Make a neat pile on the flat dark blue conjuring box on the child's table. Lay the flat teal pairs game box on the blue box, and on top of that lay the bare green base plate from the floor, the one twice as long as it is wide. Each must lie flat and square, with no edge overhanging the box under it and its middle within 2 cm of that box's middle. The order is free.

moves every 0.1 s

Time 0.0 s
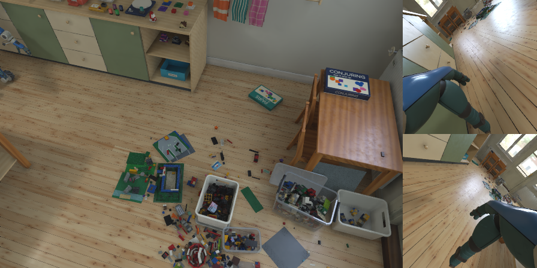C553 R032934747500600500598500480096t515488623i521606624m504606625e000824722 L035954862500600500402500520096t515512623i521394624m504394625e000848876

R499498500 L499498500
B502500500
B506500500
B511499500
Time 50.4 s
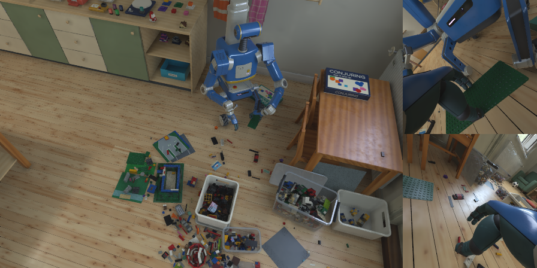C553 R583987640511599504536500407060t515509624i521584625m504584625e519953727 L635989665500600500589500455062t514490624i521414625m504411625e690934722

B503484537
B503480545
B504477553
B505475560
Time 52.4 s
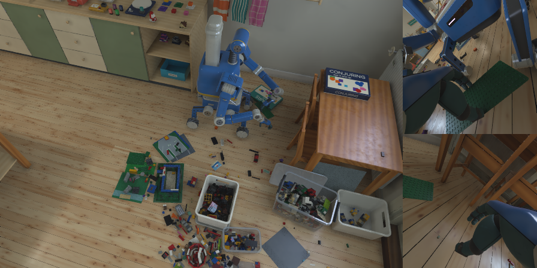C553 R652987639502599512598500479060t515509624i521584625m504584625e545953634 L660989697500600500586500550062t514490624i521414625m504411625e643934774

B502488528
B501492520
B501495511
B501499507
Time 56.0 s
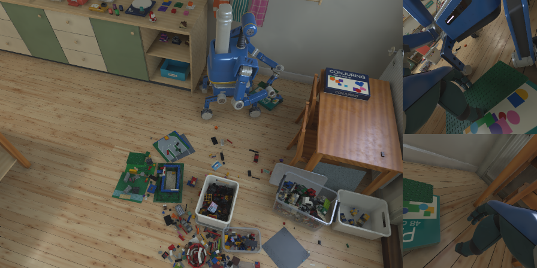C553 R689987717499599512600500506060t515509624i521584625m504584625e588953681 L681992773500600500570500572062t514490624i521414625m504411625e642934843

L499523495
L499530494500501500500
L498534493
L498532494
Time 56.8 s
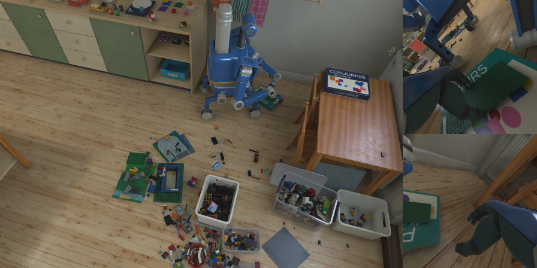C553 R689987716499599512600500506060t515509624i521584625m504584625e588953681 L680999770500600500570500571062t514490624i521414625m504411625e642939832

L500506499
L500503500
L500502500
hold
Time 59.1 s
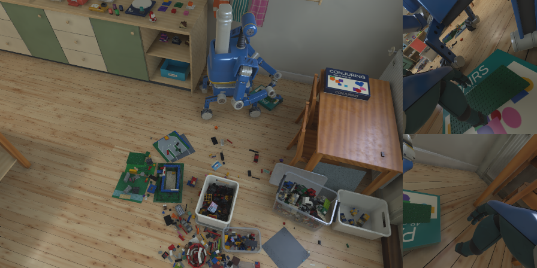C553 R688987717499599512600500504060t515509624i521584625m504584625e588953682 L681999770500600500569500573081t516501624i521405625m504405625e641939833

R494501505500505501500 L504483504500492501500t500499500i500501500m500501500
R496501504e498499498 L504490503500494501500
R498500502500501500500e504496484
Re507495478 L500499501t499500500i500501500m500501500
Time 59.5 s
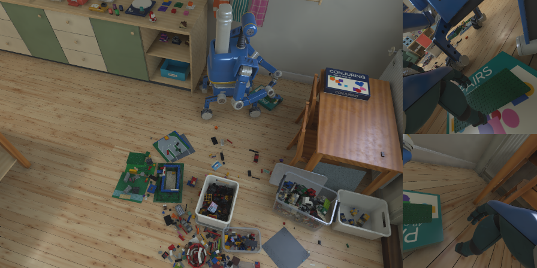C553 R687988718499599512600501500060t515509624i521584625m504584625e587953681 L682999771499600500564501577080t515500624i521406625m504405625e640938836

R497500502501503500500e502497489 L502498503500496500500t500499500i500501500
R492503506501507501500e494501506 L506497507500489501500t500498500i500502500m500501500
R488506510501509502500 L509497509500483501500t500496500i500503500m500501500
R487507510500510502500e488503517 L510498510500481501500t500499500i500501500m500501500
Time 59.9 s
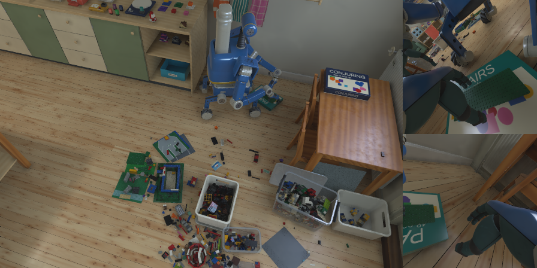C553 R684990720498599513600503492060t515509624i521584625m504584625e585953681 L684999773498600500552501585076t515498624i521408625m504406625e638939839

R490505507500508501500e495500503 L507499507500486501500
R495501504e504497488 L503499503t500501500i500499500
R499500501500501500500e510495480
R498500501500502501500e508496485 L502498502500497500500t500499500i500501500m500502500
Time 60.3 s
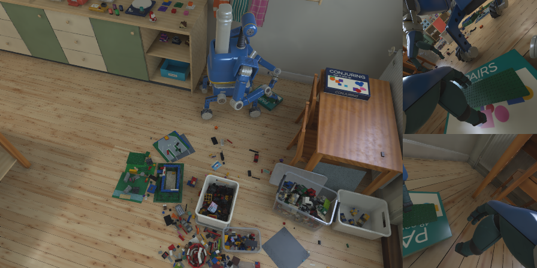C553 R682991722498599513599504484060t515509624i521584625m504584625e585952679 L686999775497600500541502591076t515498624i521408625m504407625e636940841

R493503505500506501500e499500501 L505498505500490501500i500501500
R491504508501507501500e494502508 L507498507500487501500m500501500
R494503505501505501500e501500498 L504499505500492500500
Re509497485 L501499502500497500500
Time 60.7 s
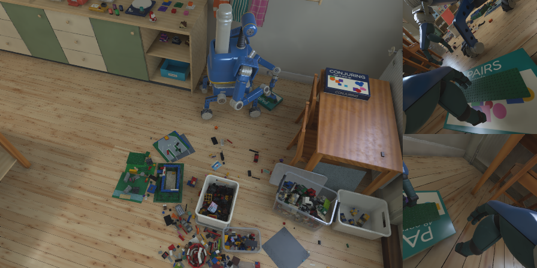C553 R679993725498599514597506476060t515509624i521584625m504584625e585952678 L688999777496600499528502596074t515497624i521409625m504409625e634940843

R499499500e511496484 L501499501500498500500i500501500m500501500
R494502504500504501500e499500503 L504499504500492500500
R491504507500508502500e491504516 L507499508500487501500
R492503506500506501500e497502507 L506498506500490501500
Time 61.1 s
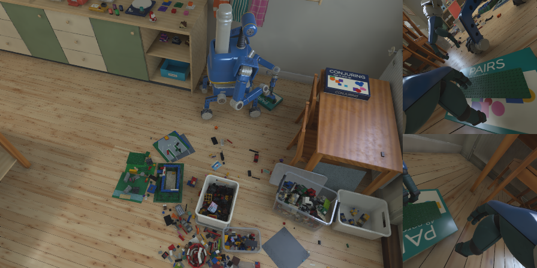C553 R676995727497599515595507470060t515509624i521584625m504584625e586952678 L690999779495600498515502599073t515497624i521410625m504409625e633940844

Re508498489
R499500500500501500500e513495482 L500499500500499500500t500499500i500501500
R496502504501504501500e507498494 L503499503500493500500t500495500i500504500m500502500
R491504507501507502500e497502508 L507499507500487501500t500499500i500501500m500501500
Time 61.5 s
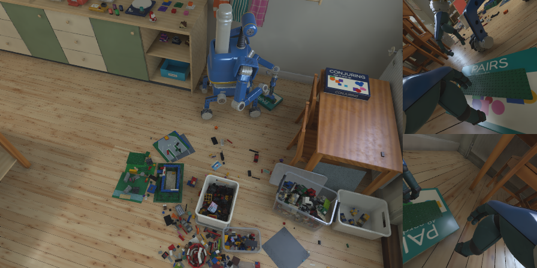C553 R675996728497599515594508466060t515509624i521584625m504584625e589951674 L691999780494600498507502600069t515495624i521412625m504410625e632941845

R491503507500506501500e499502505 L506498507500489501500
R496501503500503500500e509498492 L503498503500495500500
Re515496484 Lt500499500i501500500m500501500
R497501502500503501500e510498492 L502499503500495500500t500499500i500501500
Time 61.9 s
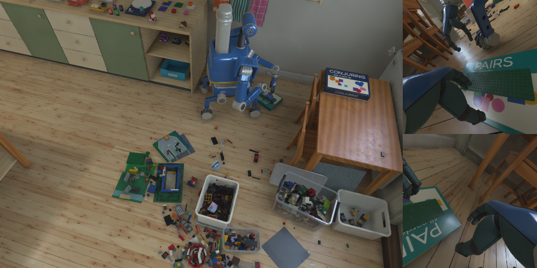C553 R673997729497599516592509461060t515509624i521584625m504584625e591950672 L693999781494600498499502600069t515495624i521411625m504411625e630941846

R491504507501507502500e504501502 L506499507500488501500
R491504507501507501500e506501501 L507498507500487501500
R496502504e513497491
Re519494486 L500499501t500499500i500501500m500501500
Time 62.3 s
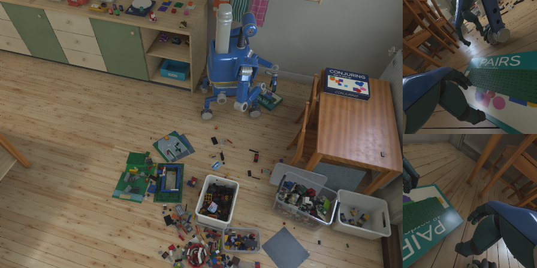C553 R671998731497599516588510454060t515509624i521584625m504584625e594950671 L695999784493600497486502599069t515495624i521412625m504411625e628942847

R496501502500503501500e512497493 L502499503500495500500
R491504506500507502500e501503507 L506499506500488501500
R491503508501507502500e500504508 L507498506500488501500
R495501504e510499497 L504498504500494500500
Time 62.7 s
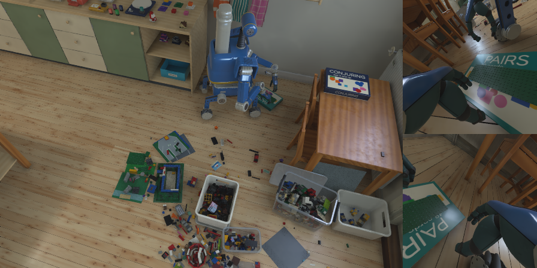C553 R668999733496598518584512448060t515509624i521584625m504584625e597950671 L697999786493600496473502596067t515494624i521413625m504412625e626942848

R499500501500501500500e518495489 Lt500499500i500501500m500501500
R497501502500503500500e513497495 L502499503500495500500t500496500i500503500
R491504506500507501500e501503507 L506499506500488501500t500492500i500505500m500503500
R491504507500507502500e501504508 L506499507500487501500t500499500i501500500m500501500
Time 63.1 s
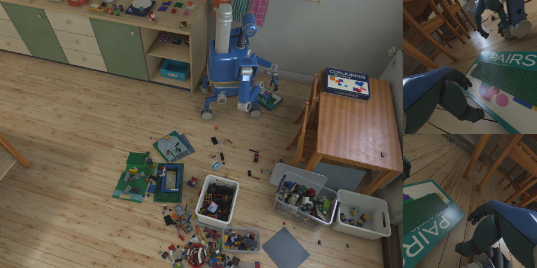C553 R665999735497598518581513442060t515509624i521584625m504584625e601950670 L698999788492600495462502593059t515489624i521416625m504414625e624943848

R495502504501504501500e511499499 Lt500502500i500498500
Re519494490 L501498501t500503500i500498500m500501500
R497501502500503501500 L503498502500495500500t500501500
R492503506500507501500e506502506 L507498507500488501500
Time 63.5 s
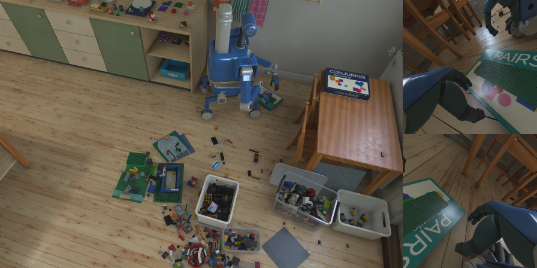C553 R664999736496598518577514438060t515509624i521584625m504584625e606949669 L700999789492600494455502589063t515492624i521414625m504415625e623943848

R491504507501507501500e513500503 L506499507500488501500
R495502504e526493494 L503499504500493500500
Re533489489
Re536486490 L500498500500500500500
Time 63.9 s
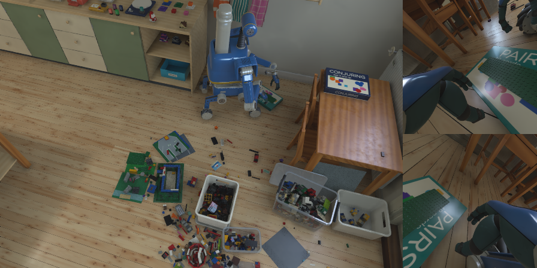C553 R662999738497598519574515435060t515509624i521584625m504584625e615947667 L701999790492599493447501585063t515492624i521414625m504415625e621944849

Re536485492
R499499500500501501500e531487496 L501498501500498500500t500498500i500502500
R494502504500505502500e514497505 L504499504500492501500t500499500m500501500
R490505508500509502500e499507512 L508499508500486501500i500501500
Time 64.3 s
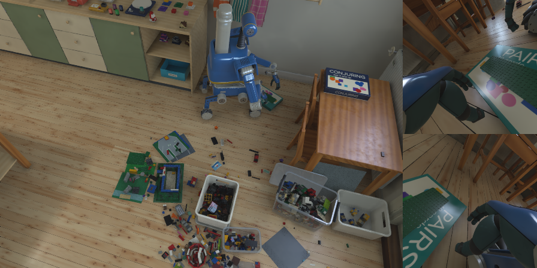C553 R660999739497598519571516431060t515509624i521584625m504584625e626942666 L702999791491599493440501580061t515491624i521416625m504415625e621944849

R488506509501509502500 L508498509500484501500
R490505508501508501500 L507498507500485501500
R493503506500506501500 L505498505500490500500
R495502503500503501500e490507507 L503499503500494500500
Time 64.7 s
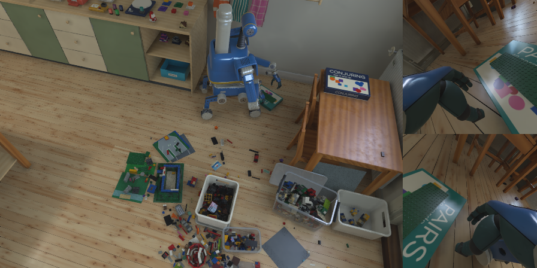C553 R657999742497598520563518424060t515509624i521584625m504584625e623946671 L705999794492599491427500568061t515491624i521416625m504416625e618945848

R498500502e491504504 L501499502
Re496501501
hold
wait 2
R500499500 L500499500
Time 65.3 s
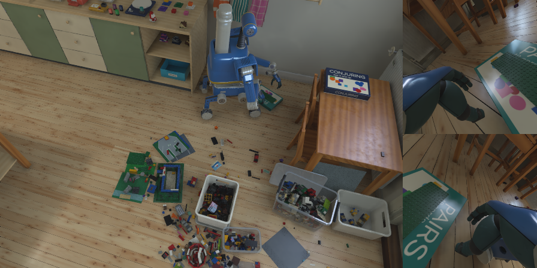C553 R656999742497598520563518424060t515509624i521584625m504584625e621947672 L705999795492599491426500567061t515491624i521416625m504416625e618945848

R499504501500501500500e503500502 L500503500
R498509504e506500504 L500509500500499500500
R498517506e510500507 L500517499
R498523508e512500509 L499523498
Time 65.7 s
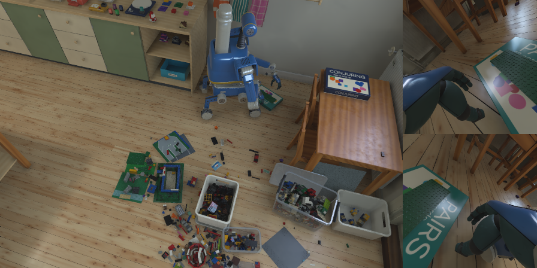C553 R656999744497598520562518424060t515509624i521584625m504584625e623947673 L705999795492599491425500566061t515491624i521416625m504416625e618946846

R501527509e512501512 L498527497
R502528509e515499513 L496528497
R504523508e518497513 L494523495
R507516507e518496512 L493516493
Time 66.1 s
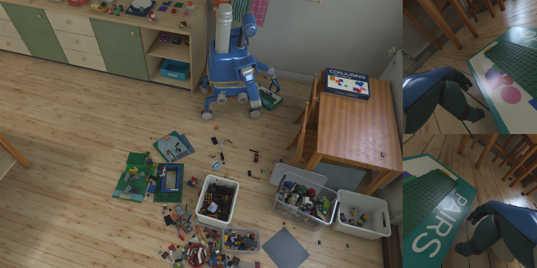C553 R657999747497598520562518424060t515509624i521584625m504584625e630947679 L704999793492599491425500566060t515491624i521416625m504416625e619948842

R508508507e513498510 L493508493
R507503506e507500508 L493503493
R506500506e503500506 L494499494
R506499506e503500506 L494499494
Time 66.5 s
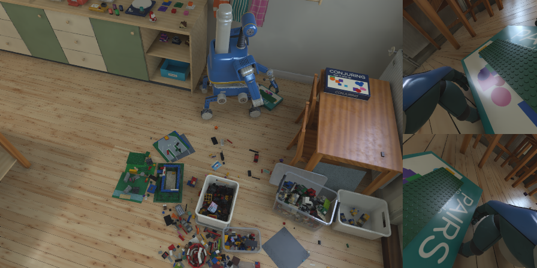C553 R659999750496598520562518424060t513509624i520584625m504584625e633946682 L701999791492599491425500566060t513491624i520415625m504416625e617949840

R505499506 L494499494
R505499505501500499500t504500501i502500500 L494499494t504501500
Rt505500501 Lt506501500
Rt507500501
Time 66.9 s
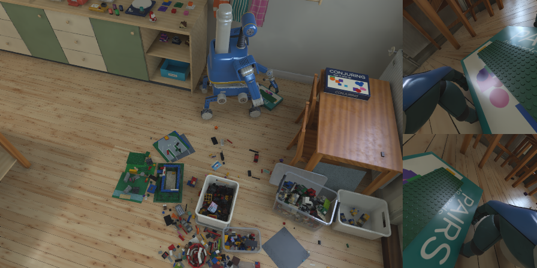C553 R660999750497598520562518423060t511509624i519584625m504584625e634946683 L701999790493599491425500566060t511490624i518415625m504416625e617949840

R504498504 Lt508501501
Rt508500500i503500500
Rt509500500i504500500 Lt509501501i504501501
Rt510500500 Lt510501501
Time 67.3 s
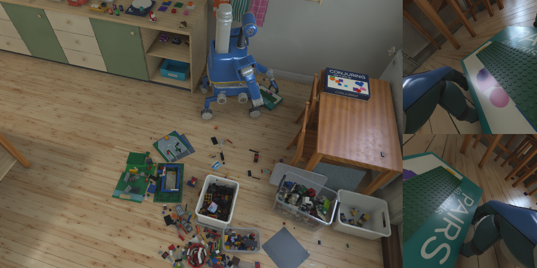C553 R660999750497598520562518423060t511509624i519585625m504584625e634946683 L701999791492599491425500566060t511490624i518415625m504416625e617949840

Rt510500501i504500501 Lt511501500
Rt510500501i504500501 Lt508501500i504499500
R505497505t511500501i504499501 L494498493t505496500i503502500m500502500
R505494505 L494495493500500501500t504493500i502504500m500503500
